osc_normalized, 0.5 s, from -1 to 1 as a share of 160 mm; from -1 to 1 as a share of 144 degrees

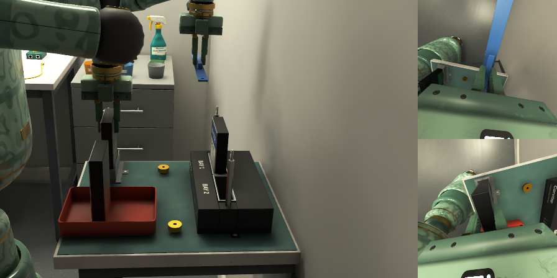R 303 126 942, 0 0 -100, 100 0 0, 26. L 529 326 1060, -1 1 -100, 100 0 -1, 11. Base. Camera 417 -915 1356, 11 91 -39, 99 -10 5

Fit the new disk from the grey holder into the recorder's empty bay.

[0.002, 0.002, 0.265, 0.000, 0.000, 0.000, 1.00, 0.000, 0.000, 0.000, 0.000, 0.000, 0.000, 1.00, 0.000, 0.000, 0.000]
